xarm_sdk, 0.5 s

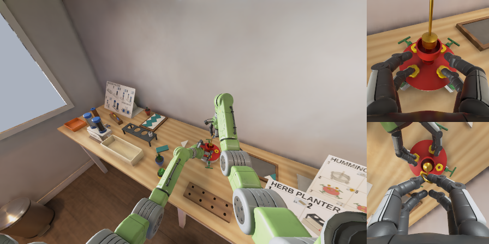R 655 -237 205, 0 0 -100, 98 20 0, 0, tips 17 -10 147, 18 6 146, -18 8 146, -18 -8 146. L 633 -189 78, 47 -70 -53, -83 -56 0, 60, tips 18 38 147, 18 -38 147, -18 -38 147, -18 38 146. Base. Camera 115 -3 780, 76 -4 -64, -5 -100 0
right.set_servo_cartesian([654.8, -236.7, 204.7, 179.8, 0.1, 101.3])
right.set_gripper_position(1)
right.move_thumb(16.7, -9.9, 146.7)
right.move_index(18.4, 6.2, 145.7)
right.move_middle(-18.4, 8.1, 146.1)
right.move_ring(-18.4, -8.0, 146.0)
left.set_servo_cartesian([632.9, -189.4, 78.4, -179.9, -58.1, -56.2])
left.set_gripper_position(402)
left.move_thumb(18.4, 38.1, 146.6)
left.move_index(18.4, -37.5, 146.6)
left.move_middle(-18.4, -38.2, 146.6)
left.move_ring(-18.4, 38.1, 146.5)
base.move(0.0, 0.0, 0.0)

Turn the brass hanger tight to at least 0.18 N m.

right.set_servo_cartesian([665.3, -234.6, 201.4, 180.3, -0.3, 135.2])
right.set_gripper_position(299)
right.move_thumb(18.5, -31.8, 146.6)
right.move_index(18.4, 31.7, 146.2)
right.move_middle(-18.4, 32.1, 146.7)
right.move_ring(-18.4, -32.0, 146.7)
left.set_servo_cartesian([631.5, -188.4, 65.3, -180.0, -57.1, -56.1])
left.set_gripper_position(405)
left.move_thumb(18.4, 38.3, 146.7)
left.move_index(18.4, -37.8, 146.7)
left.move_middle(-18.4, -43.9, 146.9)
left.move_ring(-18.4, 39.5, 147.1)
base.move(0.1, 0.0, 0.0)
